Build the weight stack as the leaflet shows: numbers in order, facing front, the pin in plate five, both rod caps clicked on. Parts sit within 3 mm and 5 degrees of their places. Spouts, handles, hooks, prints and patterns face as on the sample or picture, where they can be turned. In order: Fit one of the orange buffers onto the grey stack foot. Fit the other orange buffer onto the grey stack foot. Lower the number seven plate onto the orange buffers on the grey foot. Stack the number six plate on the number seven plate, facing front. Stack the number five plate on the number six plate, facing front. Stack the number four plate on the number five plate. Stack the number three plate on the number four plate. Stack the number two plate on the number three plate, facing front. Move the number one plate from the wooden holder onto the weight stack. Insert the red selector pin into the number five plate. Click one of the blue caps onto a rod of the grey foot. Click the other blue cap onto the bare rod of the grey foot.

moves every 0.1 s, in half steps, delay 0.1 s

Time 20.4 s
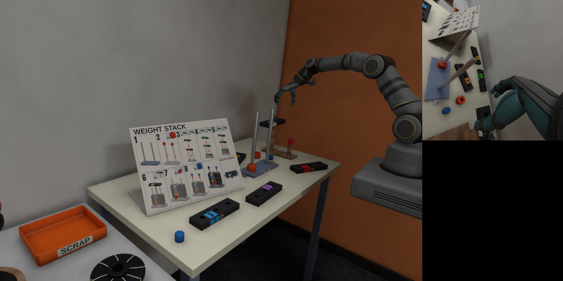C517 R594551592499599513400499505060t513503605i518575605m504575605e657502519

R495514502504496500500
R486528502507492499500
R471550503514486498500
R461568505521480499500
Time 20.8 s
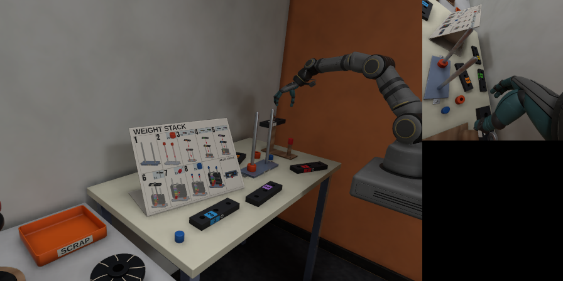C517 R593553592499599515400499503060t513503605i518575605m504575605e657503519

R453584507526474502500
R449592507529472504500
R447598506529472504500
R446600508531472505500
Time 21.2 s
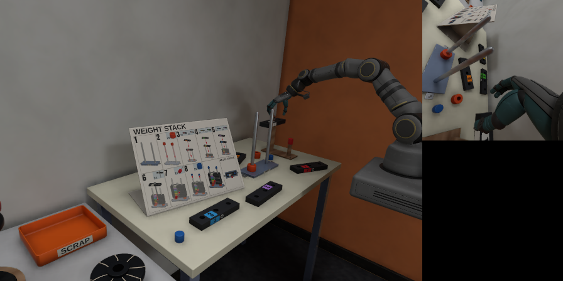C517 R585567594495596529401499488060t513503605i518575605m504575605e654507522

R449602507530470507500
R451602508529470509500
R453606507529472509500
R457610505528472510500
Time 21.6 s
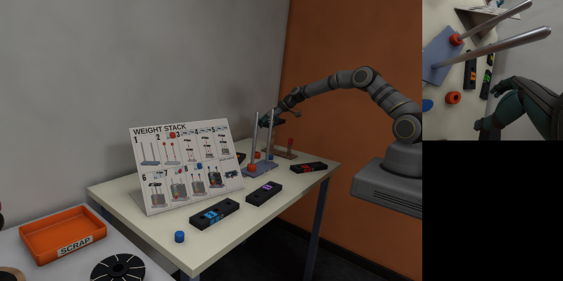C517 R575584596485588545405499470060t513503605i518575605m504575605e652516528

R466610505526474511500
R474602502521478511500
R485582503514486507500
R493558501509492505500
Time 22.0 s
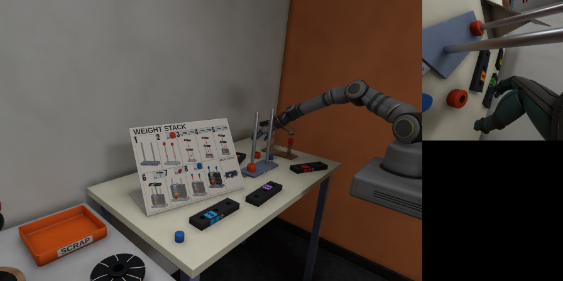C517 R568604597472579554411500455060t513503605i518575605m504575605e653531536

R496532498
R500514500
hold
hold
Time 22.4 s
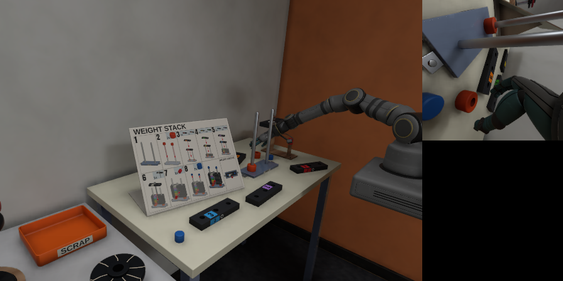C517 R566611597468576556413500451060t513503605i518575605m504575605e653538538

hold
R501516498
R501530498498500499500
R501548498
R500554500
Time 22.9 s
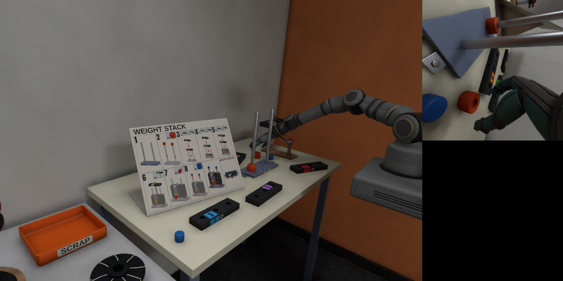C517 R566613597469577556413500451060t513503605i518575605m504575605e653539538

R500550500
R500538500
R500522500
hold
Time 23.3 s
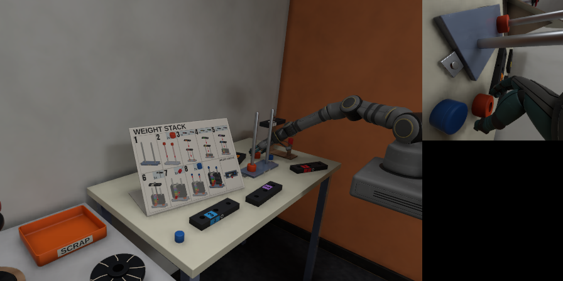C517 R566622597469577556413500451060t513503605i518575605m504575605e652546538

hold
hold
Rt500504500i500495500m500495500
hold
Ri500495500m500495500
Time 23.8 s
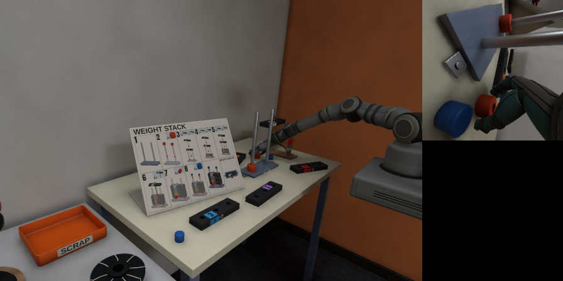C517 R566623597469577556413500451056t513505605i518573605m504573605e652547538

Rt500504500i500495500m500495500
Ri500495500m500495500
Rt500504500i500495500m500495500
Rt500503500i500495500m500495500
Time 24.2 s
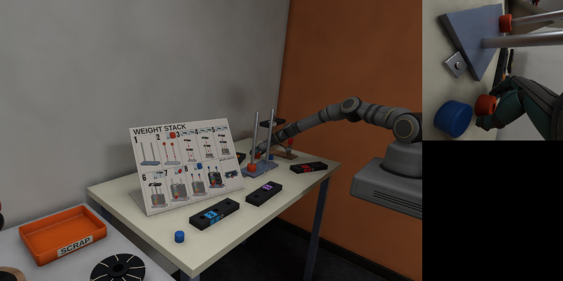C517 R566623597469577556413500451046t513509605i518567605m504567605e652547538

Rt500504500i500495500m500495500
Rt500504500i500495500m500495500
Rt500504500i500495500m500495500
Rt500502500i500498500m500499500
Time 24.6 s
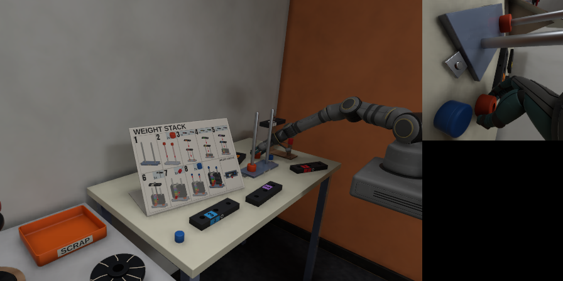C517 R566623597469577556413500451038t513511605i518562606m504562605e652547538

Rt500510499i500495499m500498499
Rt501517497i500491498m500496498
Rt501519496i500489497m500495498
R500496500t501520496i500487497m500492498
R500484500
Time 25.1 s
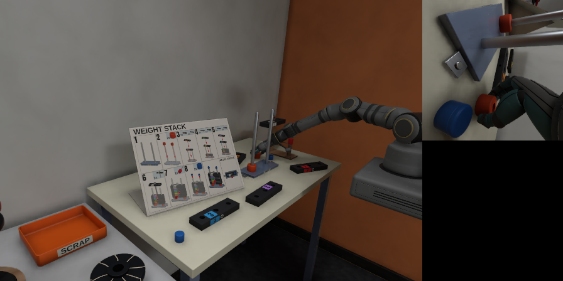C517 R566623597469577556413500451035t513513604i518561605m503561605e652547538

R501460498i499487497
R501432498500502500500
R502404496500504500500
R505386496500508500500
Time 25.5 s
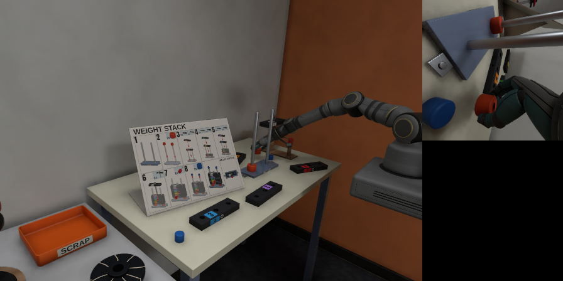C517 R566614596469577556412500452035t513513605i518561605m503561605e653541538

R506374492500512500500e506392467
R508372489500514500500
R509370487500518500500
R510372485500522500500
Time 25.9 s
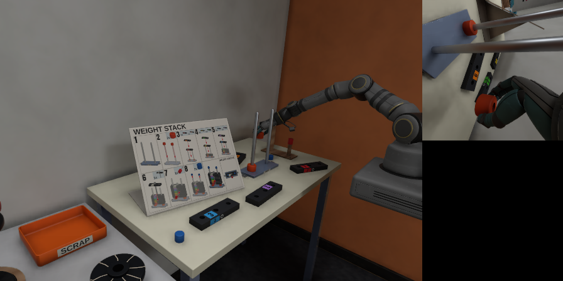C517 R568591595473577558409500459035t513513605i518561605m503561605e655523533

R511372483500526500500
R512374481500530500500
R513374480500532500500
R514374478500534500500
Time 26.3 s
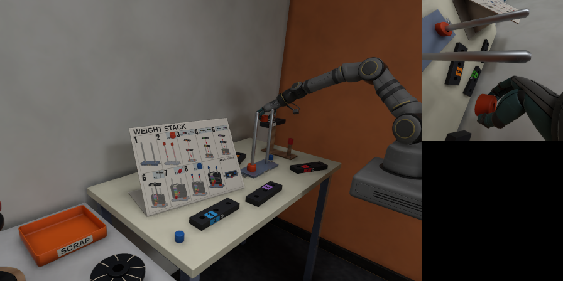C517 R570568592484577562403500475035t513513605i518561605m503561605e655506521

R516374474498538499500
R516376474498542499500
R515384472500544500500
R515398472500546500500
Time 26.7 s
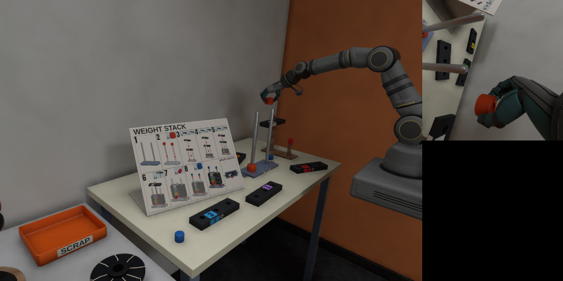C517 R573545588499577564400500498035t513513605i518561605m503561605e651495505

R512420472500546500500
R509444471500548500500
R505468469500548500500
R500490466500548500500
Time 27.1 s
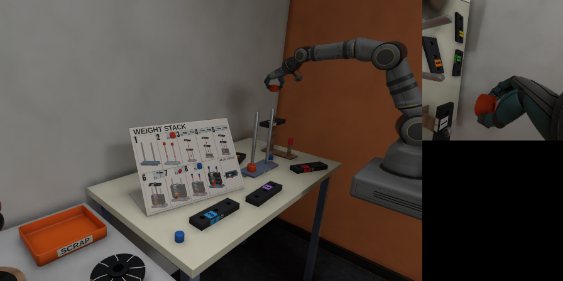C517 R576530582517577562404500526035t513513605i518561605m503561605e649492493

R494514463500546500500
R487536460500546500500
R485560456500544500500e446526461
R484582458501542498500e442532461
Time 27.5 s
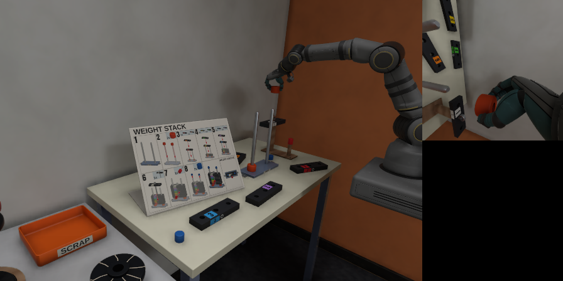C517 R575533575534577554415500553035t513513605i518561605m503561605e643493486

R486584466501532498500e449532469
R490570479500520500500
R497548492
hold
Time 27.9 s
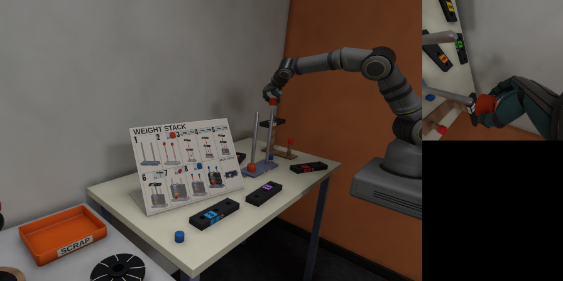C517 R573546569544576548426500567035t513513605i518561605m503561605e634499481

hold
hold
hold
R502508505499500502500
R501512507
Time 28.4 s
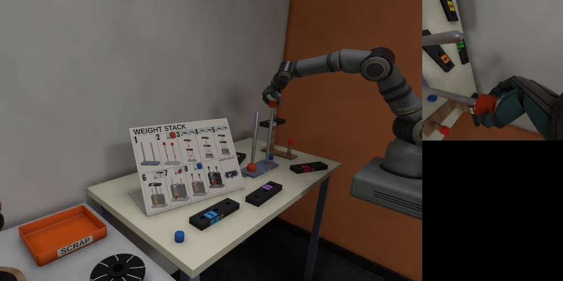C517 R573548569544576548426500568035t513513605i518561605m503561605e633500480

R501518507
R501522503499500502500
R502524501
R502528501
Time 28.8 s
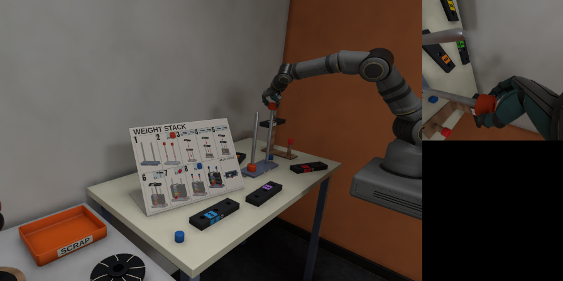C517 R573551569543577547426500568035t513513605i518561605m503561605e632500481

R501544503
R501564503
R502586501
R502600501
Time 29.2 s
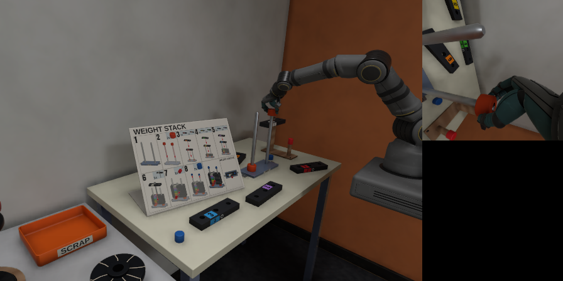C517 R573559570543577547426499568035t513513605i518561605m503561605e630502480

R502608501
R501610503
R502612501
R502610501
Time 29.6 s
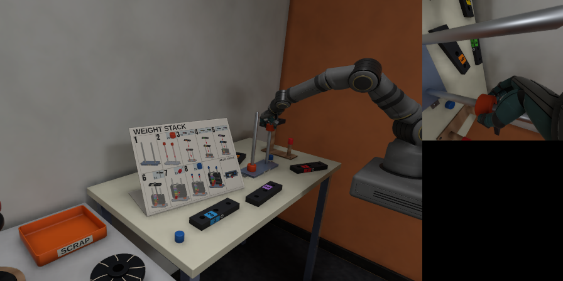C517 R573578570543577547427499568035t513513605i518561605m503561605e624509479

R502610501
R502610501
R501610503
R501608503
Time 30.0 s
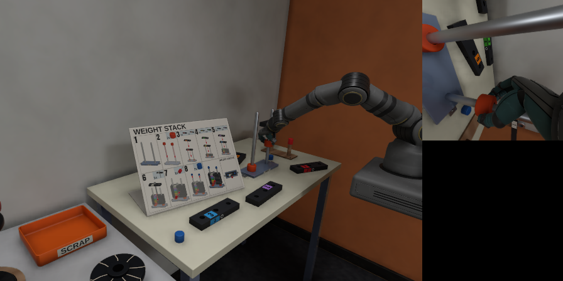C517 R573598570543577547427499568035t513513605i518561605m503561605e617520478

R502602501
R502592501
R502568501
R502544501
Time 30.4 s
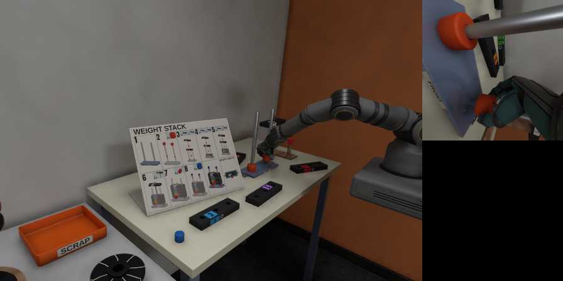C517 R573616570543577547426499568035t513513605i518561605m503561605e611533478

R502522501
hold
hold
R502506501498500499500
hold
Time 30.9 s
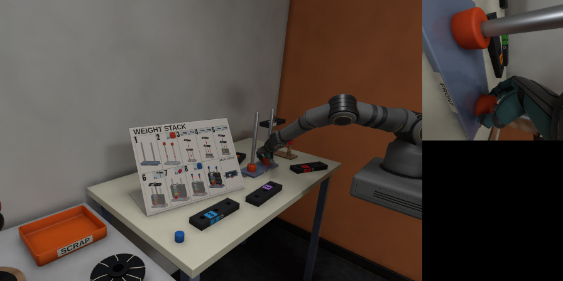C517 R573619570542577547426499568035t513513604i518561605m503561605e610538478

hold
R500504500t501514498i500490498m501494499
Rt500505500i500497500m500498500
R500502500t500499500i500501500m500501500
R500502500t500499500i500501500m500501500
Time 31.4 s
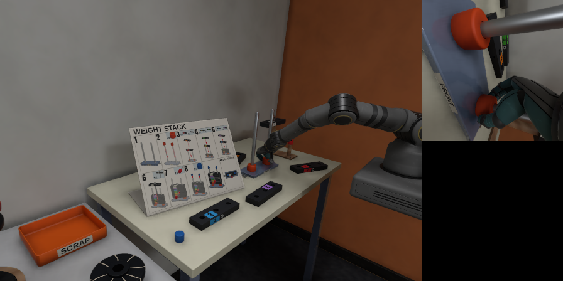C517 R573619570543577547426500568037t512512605i517562606m503561606e611537479

R500500500t500499500i500502500m500502500
R498498499t500498500i500502500m500503500
R496490495t500495500i500507500m500507500
R493478492t501491500i500512500m500512500
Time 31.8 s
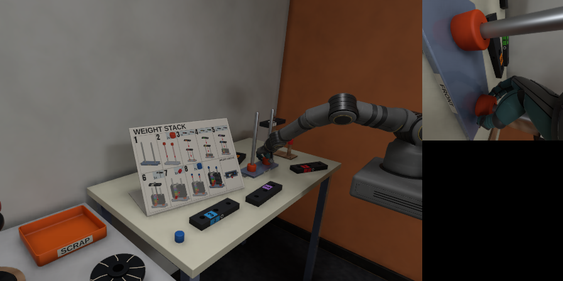C517 R573619569543577547426500568041t512510605i518564605m503564606e611537479

R489450487t501488500i500515500m500515500
R485424485t500492500
R489398490499502502500
R496386495t500499500
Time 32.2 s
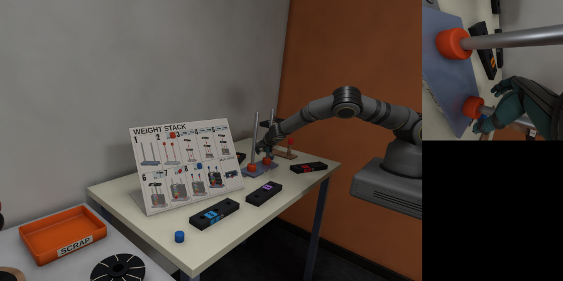C517 R570609567543577547426500568068t513499605i518579606m503579606e612531477

R504378505
R508378511
R513378518497502501500
R518380521
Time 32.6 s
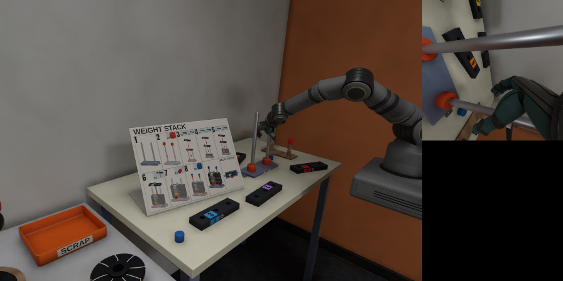C517 R571587567542578546427499568069t513498605i518580606m503580606e619516478

R527382525497502501500
R537386528499504502500
R552394534496504503500
R568404538495506504500
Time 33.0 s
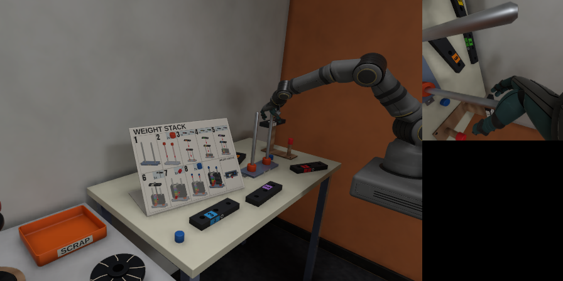C517 R576565572542579544428500569069t513498605i518580606m503580606e628504481

R584420542495506506500
R595432543494508508500
R602444542492508507500
R608454543491510509500
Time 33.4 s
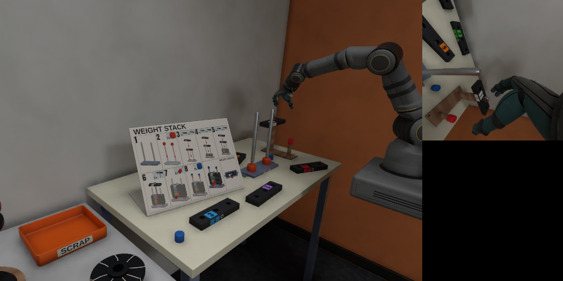C517 R591550579540583540431499572069t513498605i518580606m503580606e640495484

R613466543491510509500
R616476545491510509500
R617482543491510509500
R617488543493510510500
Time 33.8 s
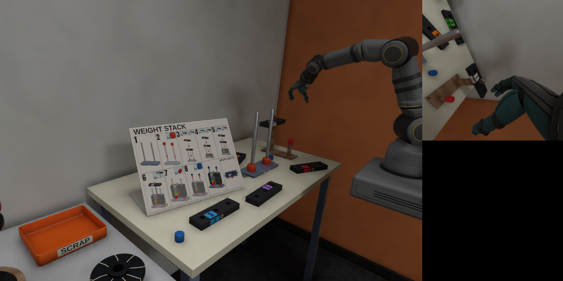C517 R611544586538587532435500576069t513498605i518580606m503580606e652489487

R612494540493508510500
R603498536494508508500
R580500528495506506500
R555502520495506504500
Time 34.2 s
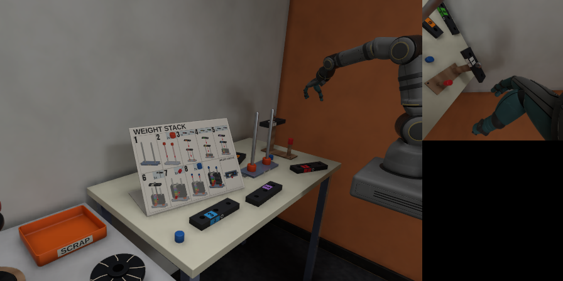C517 R631542593534590526439500579069t513498605i518580606m503580606e661487489

R528502510
hold
hold
R499504502
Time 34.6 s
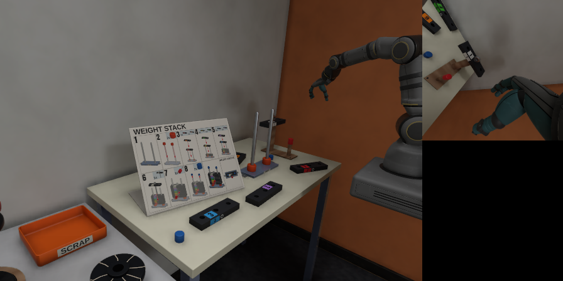C517 R636542594533591524441500581069t513498605i518580606m503580606e663487490

hold
hold
B502505500
B506515500
B511526500
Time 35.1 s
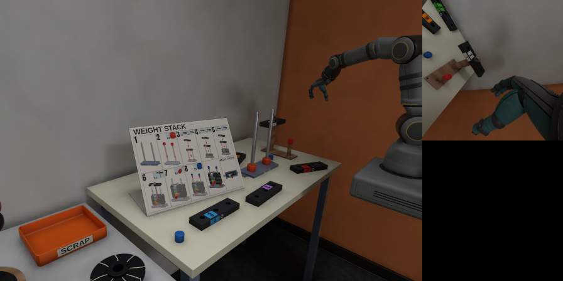C517 R636543594533591524441500581069t513498605i518580606m503580606e662487490

B515535500
B518544500
B520551499
B523557499
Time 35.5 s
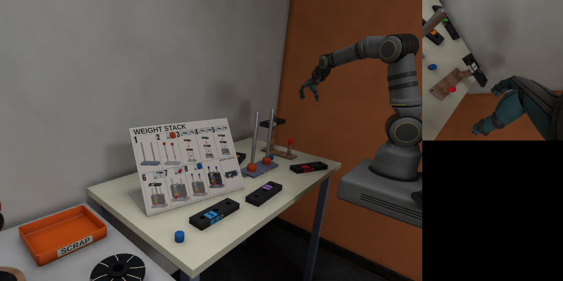C517 R620543587533591524441500581069t513498605i518580606m503580606e648487484

B525561499
B526563500
B525563500
B524561500
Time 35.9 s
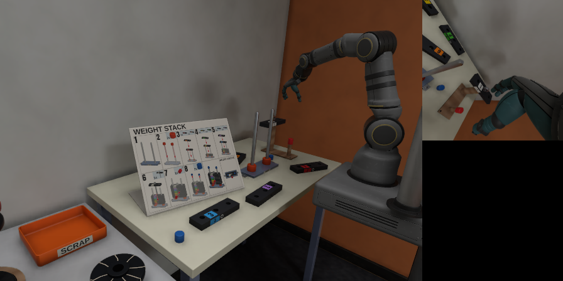C517 R594543575533591524441500581069t513498605i518580606m503580606e623487472

B523558499
B522552499
B519545500
B515537500
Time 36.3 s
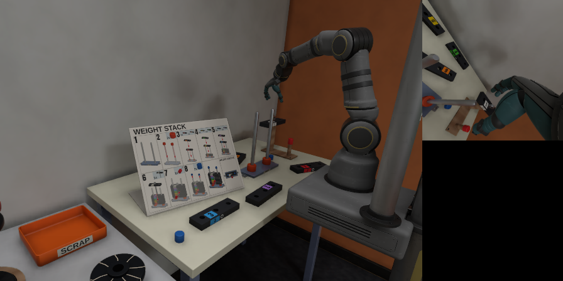C517 R571542564534591524441500581069t513498605i518580606m503580606e599487461

B511527500
B507517500
hold
hold
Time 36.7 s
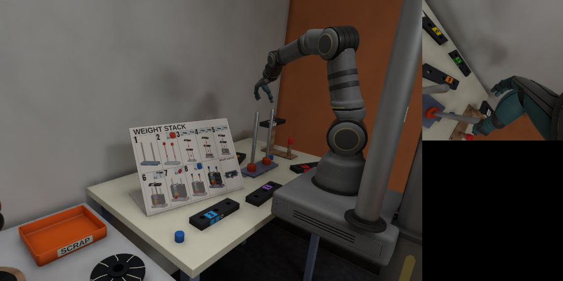C517 R561543560534591524441500581069t513498605i518580606m503580606e587487456

hold
hold
hold
hold
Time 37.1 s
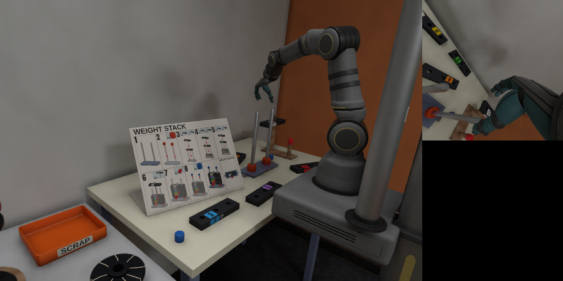C517 R561543560533591524441500581069t513498605i518580606m503580606e587487456

hold
R512512508499502502500
R525522517497504505500
R546540533493508510500
R566556543491512513500
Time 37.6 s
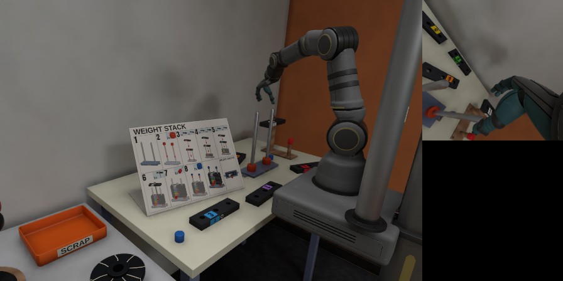C517 R564545562532592523442500582069t513498605i518580606m503580606e587487456

R584570548489514517500
R593580541487516520500
R598584532489518521500
R598588524489518521500
